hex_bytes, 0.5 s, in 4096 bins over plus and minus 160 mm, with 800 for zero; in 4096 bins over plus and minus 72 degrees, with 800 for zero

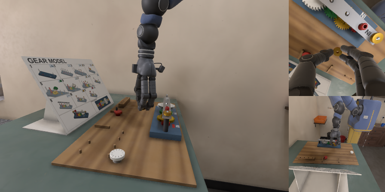R 2 165 542, -2 100 -1, 39 0 -92, 18, tips 0 -21 177, 15 20 179, -15 18 178. Base. Camera 272, 1 24 97, 100 -6 0

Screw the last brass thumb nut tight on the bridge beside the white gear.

CB05616A57FA7FE4BBFA1800800800800800800800800800800800800
